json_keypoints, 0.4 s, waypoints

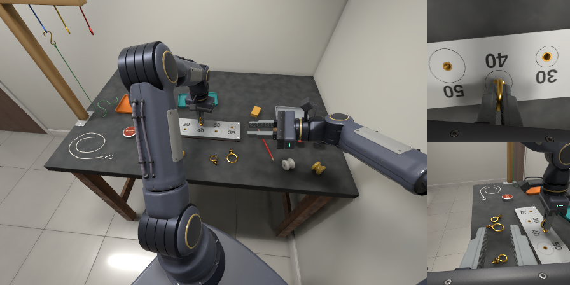R 413 217 215, -43 87 -25, 89 45 4, 30. L 460 482 52, 1 1 -100, -40 92 0, 6. Camera 32 51 650, 48 40 -78, 64 -77 0
{"right": {"points": [463.8, 112.3, 244.7, 390.4, 205.4, 213.7, 434.8, 227.8, 215.8]}, "left": {"points": [458.8, 481.2, 172.2, 454.5, 493.5, 52.3, 464.7, 470.1, 52.2]}}

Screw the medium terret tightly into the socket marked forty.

{"right": {"points": [463.4, 112.3, 244.8, 390.0, 205.4, 213.8, 434.4, 227.8, 215.9]}, "left": {"points": [457.2, 481.3, 172.0, 462.6, 488.9, 51.9, 451.5, 471.8, 52.1]}}
